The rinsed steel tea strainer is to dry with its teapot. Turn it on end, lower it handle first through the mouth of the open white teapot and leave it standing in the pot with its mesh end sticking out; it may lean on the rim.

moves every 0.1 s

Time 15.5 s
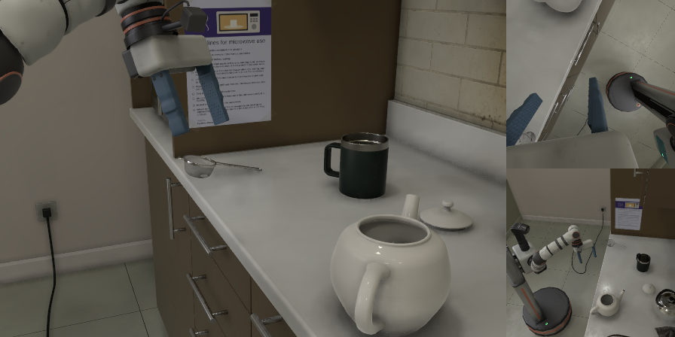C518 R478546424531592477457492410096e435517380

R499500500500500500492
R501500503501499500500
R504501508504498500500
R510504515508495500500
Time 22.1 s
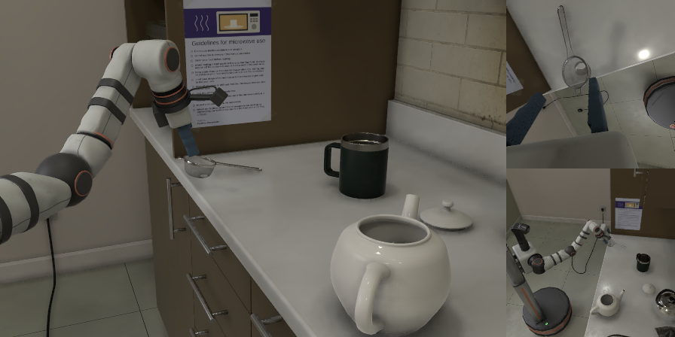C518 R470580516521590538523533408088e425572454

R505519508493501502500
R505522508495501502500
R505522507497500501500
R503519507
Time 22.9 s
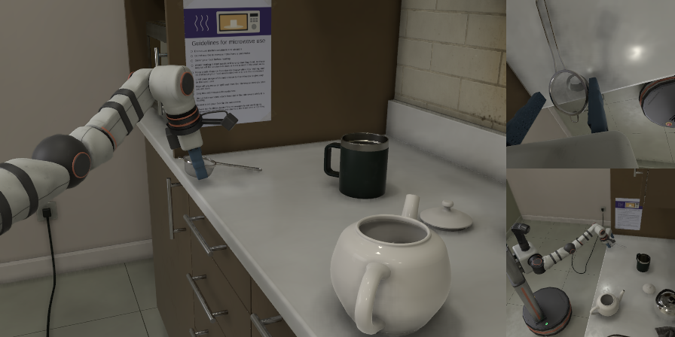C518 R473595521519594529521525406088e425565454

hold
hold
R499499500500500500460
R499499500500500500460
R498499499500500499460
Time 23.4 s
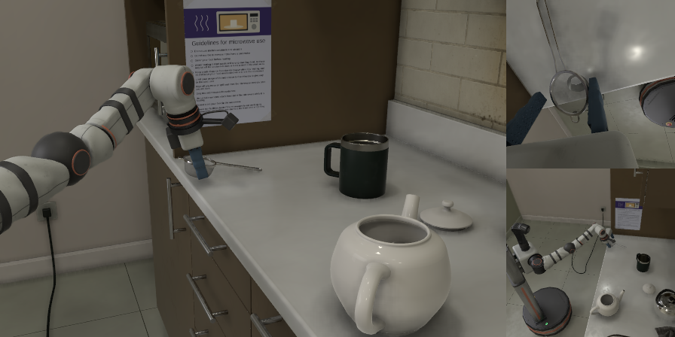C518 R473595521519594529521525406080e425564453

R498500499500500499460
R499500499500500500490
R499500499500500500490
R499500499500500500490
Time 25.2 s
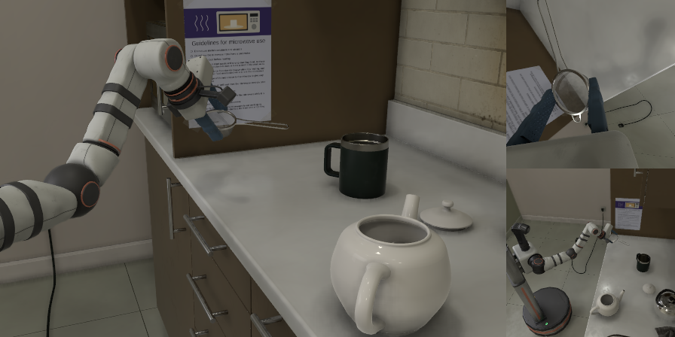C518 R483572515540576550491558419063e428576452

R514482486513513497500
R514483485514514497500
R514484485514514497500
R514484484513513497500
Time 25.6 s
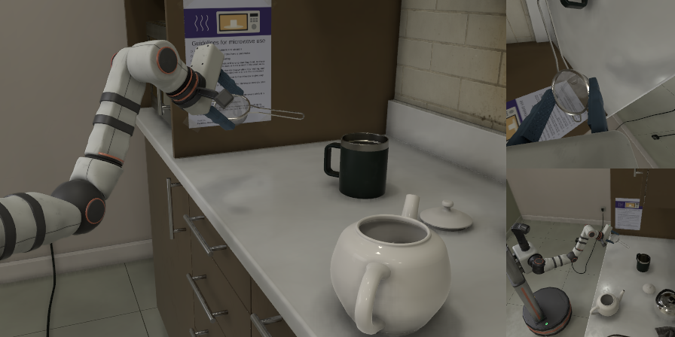C518 R490564508556562556477576439063e430582450

R514484483513513497500
R513484482513513497500
R513485482513513497500
R513486481514513497500
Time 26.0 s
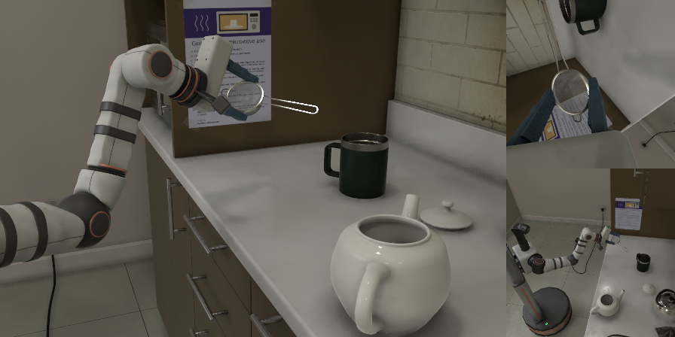C518 R497557501569547555470587462063e432587448

R514485480514513497500
R514486480513513497500
R513486480513513497500
R512486479514514497500
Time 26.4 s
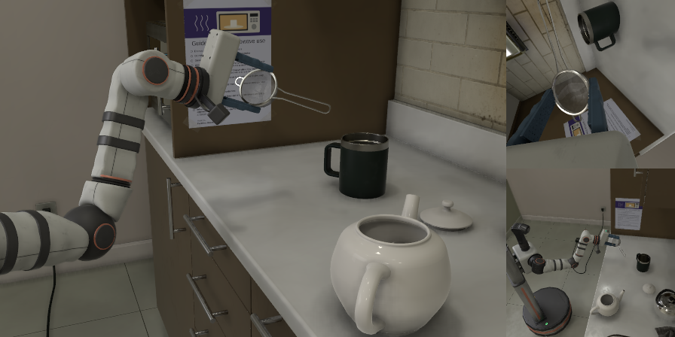C518 R503551492581533548469594487063e435591445

R512486479514513497500
R513486478514513497500
R513487477514513497500
R512487477514513496500
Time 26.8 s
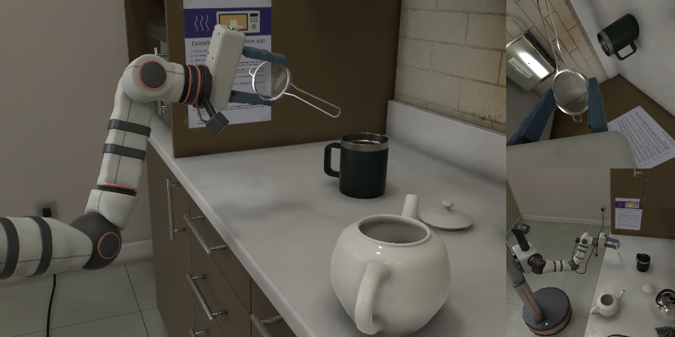C518 R509546483589522539472595511063e438593441

R511487477513513496500
R511487476513513497500
R511488476514513497500
R511488476514513496500
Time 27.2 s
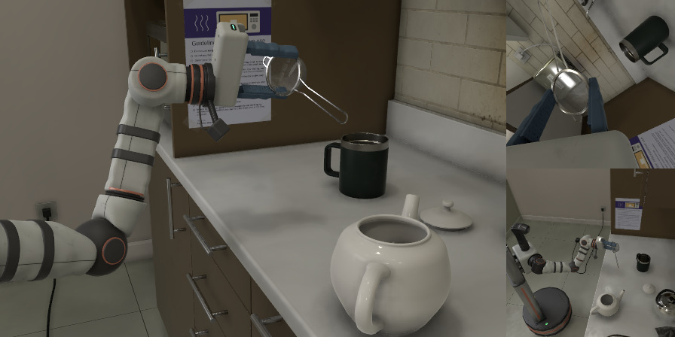C518 R515540472597509522483590539063e441594438

R511488475514513496500
R510488475514512496500
R510489475514512496500
R510490475514513497500
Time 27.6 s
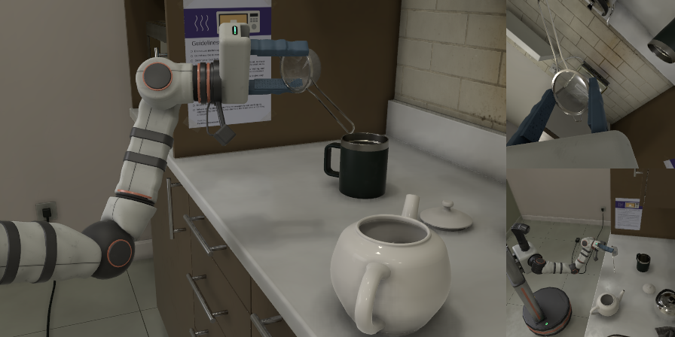C518 R520536461600501505497580560063e444594435

R510490475514513497500
R509490474514513496500
R509490474514512496500
R509491473514512496500
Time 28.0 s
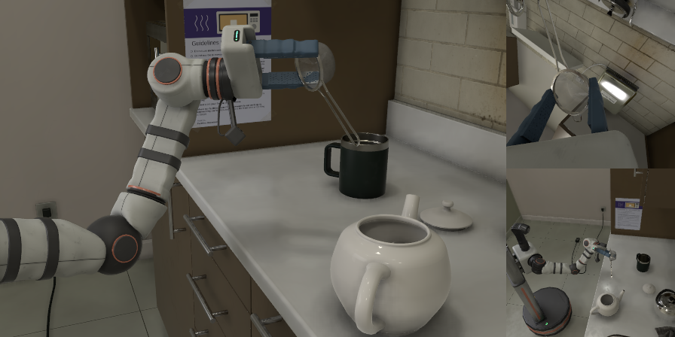C518 R525532450599497486513565575063e447591433

R508492473514512496500
R508492474515512496500
R508492474515513496500
R507493474514513496500
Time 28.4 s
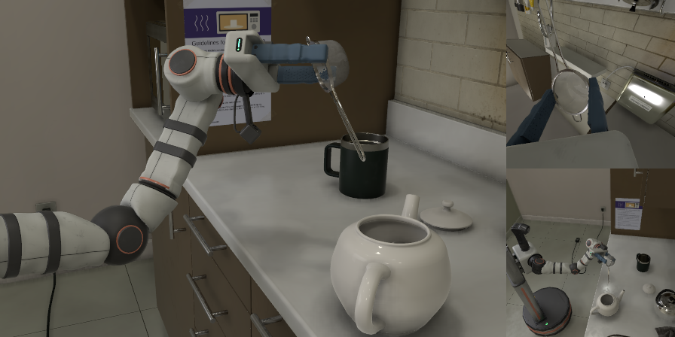C518 R529529440595496469529548583063e450586431

R507494474514512496500
R507494473514511496500
R506495474514511496500
R505496476513511496500
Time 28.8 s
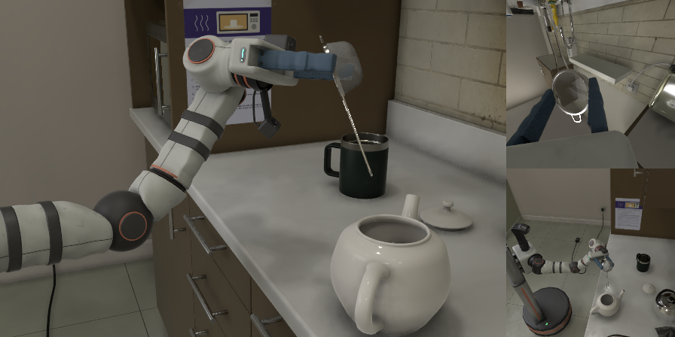C518 R533527427587500450549525584063e453579430

R504498482510508497500
R502499489506505499500
R500499495
hold
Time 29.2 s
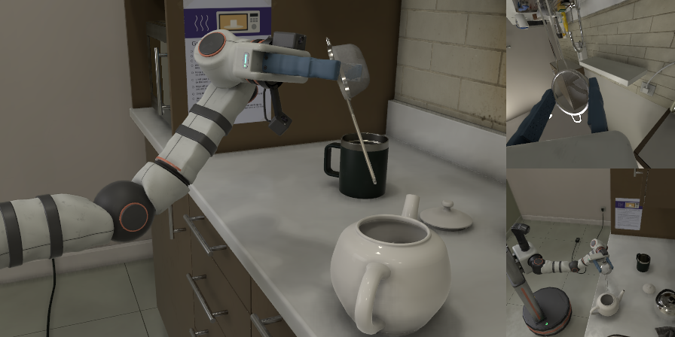C518 R535527423583502444554517582063e454575429

R498499499500500499500
hold
hold
R499498498501501500500
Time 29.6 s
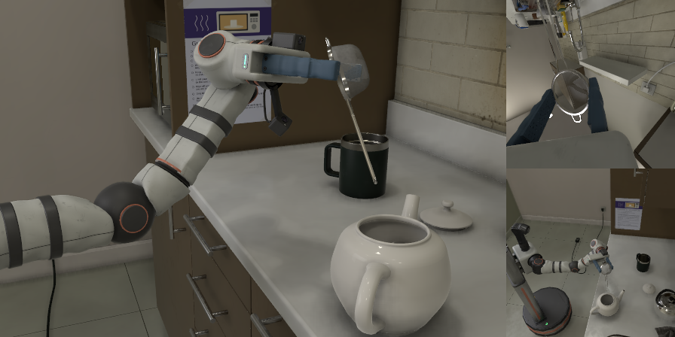C518 R535527423583502444555517582063e454576429

R500498495503502500500
R501499492505503499500
R501499488506505498500
R502499485508506498500
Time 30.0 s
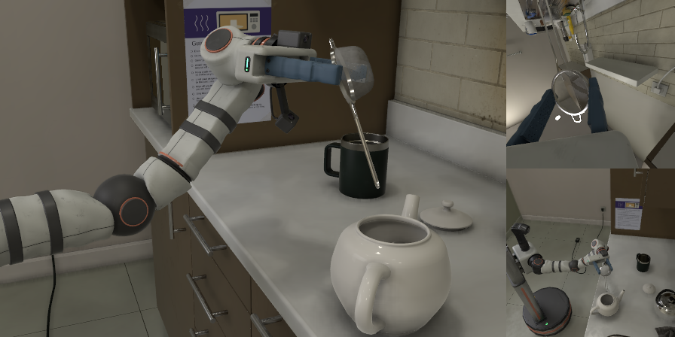C518 R536527419579505440560509580063e454573429

R503500482510507497500
R503501480511508497500
R503501481510508497500
R502501484509507498500
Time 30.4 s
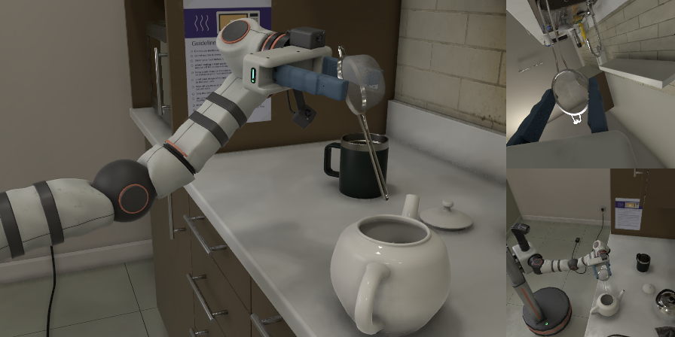C518 R538527411572512432569494572063e455567427

R501502487507506498500
R500501491505504499500
R499500494503502499500
R498500497
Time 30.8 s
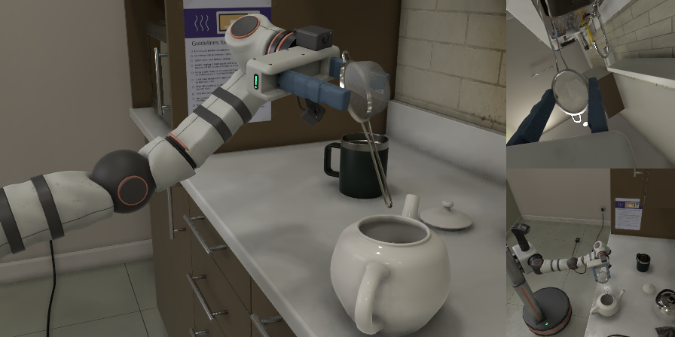C518 R539528408569515429572488568063e455563426

hold
hold
hold
R499505499
R499512498500501500500
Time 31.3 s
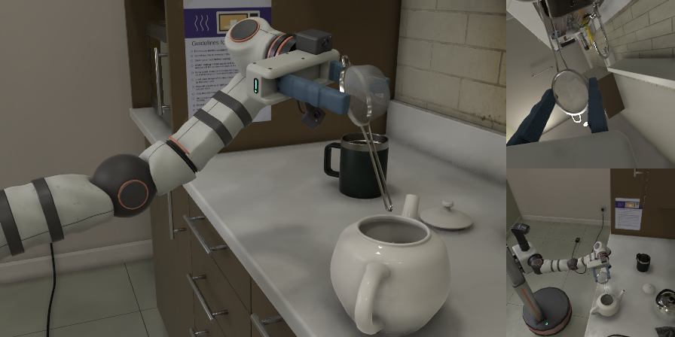C518 R539530407569515429572488568063e456564426

R501524496
R503534495500501500500
R505540495499501500500
R505541496
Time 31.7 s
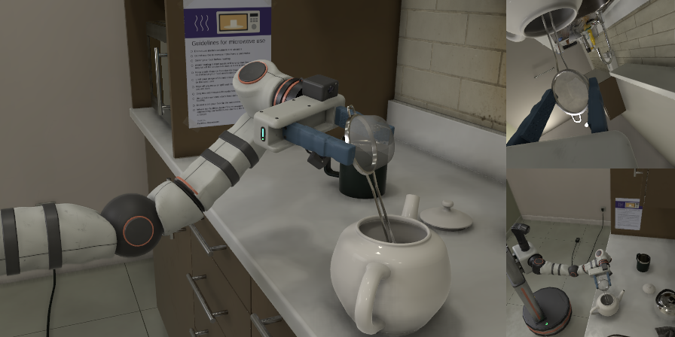C518 R541546406568514428573489567063e458577421

R503535497
R500528498500501501500
R498521498
R498515500
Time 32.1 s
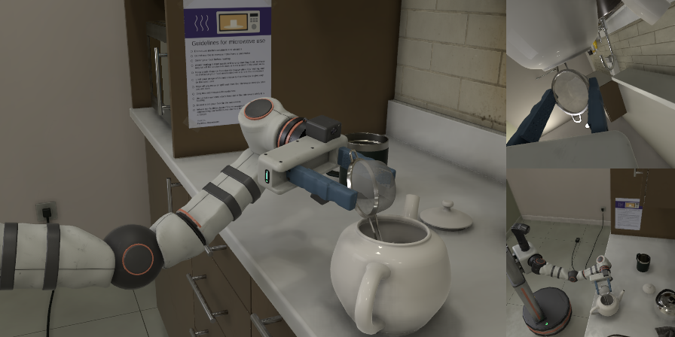C518 R542557405568514428574489567063e458586416

R498511500
R497508500
R497506500
R498504500
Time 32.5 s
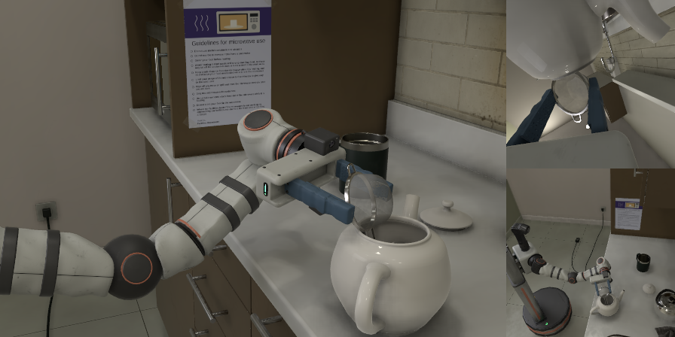C518 R541561405567515428574489567063e458589415

R498501500
hold
hold
R499500500500500500522
hold
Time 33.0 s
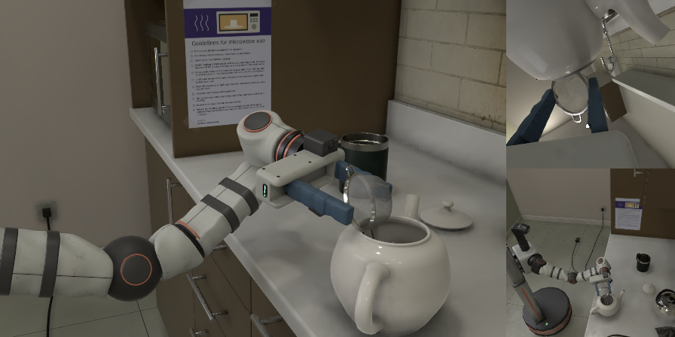C518 R541561405568514428574489567064e458590414

hold
hold
hold
hold
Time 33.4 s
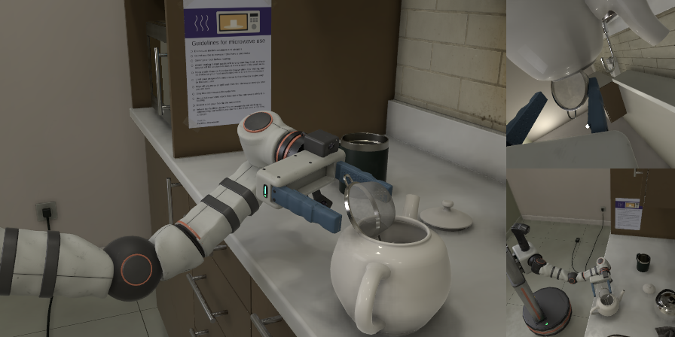C518 R541561405567514428574489567086e458590414

R499498501
R500496503
R499492505
R498487508
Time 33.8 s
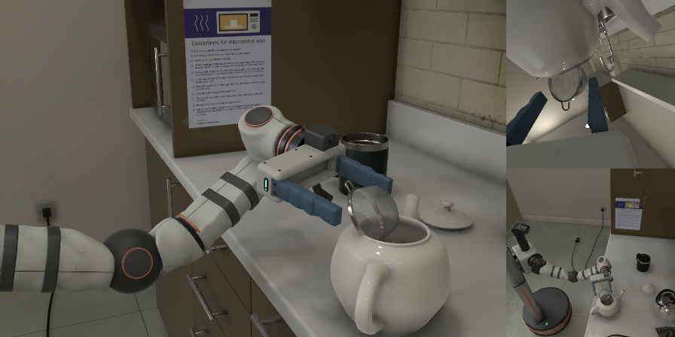C518 R541559407567514427574489567086e458588416

R494478511
R489469513
R487466513
R487468512
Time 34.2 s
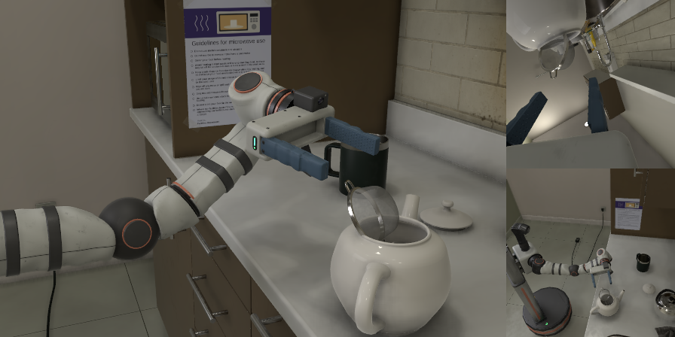C518 R537546413567515427574490567086e456580424

R490475509
R493483505
R496491502
R497496500
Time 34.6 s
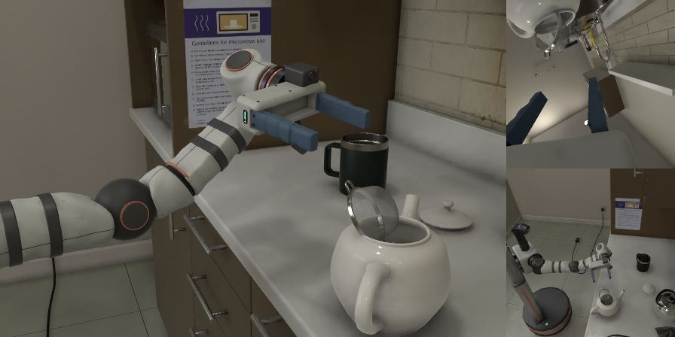C518 R535540415567514428574490567086e455574428

hold
hold
hold
hold
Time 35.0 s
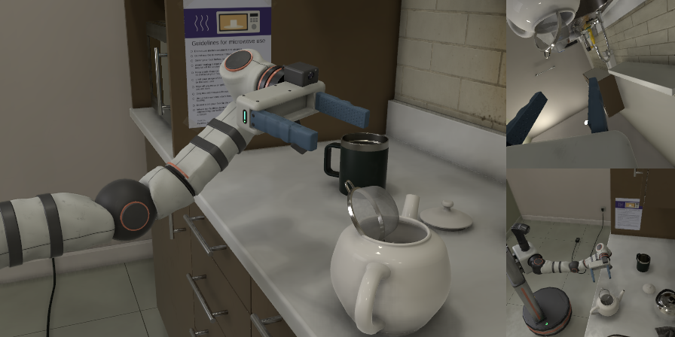C518 R535540415568514428574489567086e455574428

hold
hold
hold
hold
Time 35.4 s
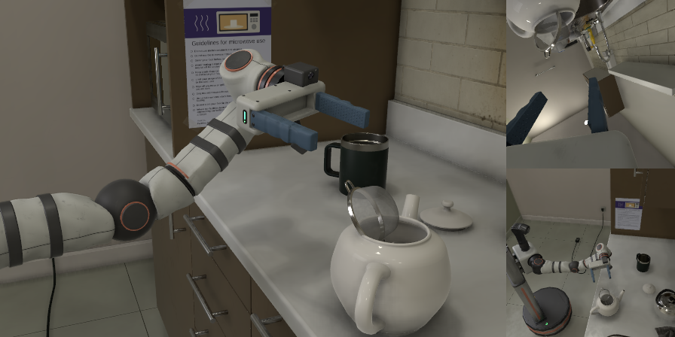C518 R535540415568514428574489567086e455574428

done
